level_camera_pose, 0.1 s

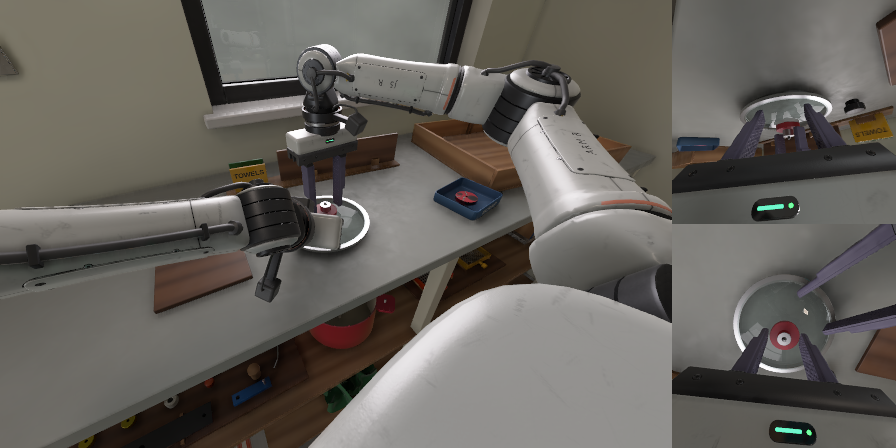R -24 320 462, 0 100 0, -83 0 -55, 55. L -38 340 387, 14 69 71, -98 0 19, 70. Camera 377, 0 63 77, 100 0 0
R494580365500600500417500445055 L491585347514569571402500519070

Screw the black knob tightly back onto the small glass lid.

R494577366500600500417500445055 L491588347514571569402501519070
